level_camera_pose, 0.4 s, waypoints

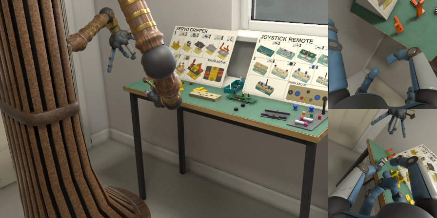R -70 586 1726, -26 15 95, 96 0 26, 10, tips 0 -15 179, 42 0 179, 0 15 178, 26 0 114. L -219 518 2107, 35 91 22, 54 0 -84, 37, tips 0 28 163, 146 0 158, 0 -28 163, -146 0 158. Base. Camera 629, -2 37 93, 100 6 0
R483646682474515595596500526010t500500500i500500500m500500500r500500500 L445629777535591522554500416037t500500500i500500500m500500500r500500500 B500500500

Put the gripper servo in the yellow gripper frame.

R483646682474515595596500526137t500429506i574500497m500575506r372500564 L445629777535591523554500416037
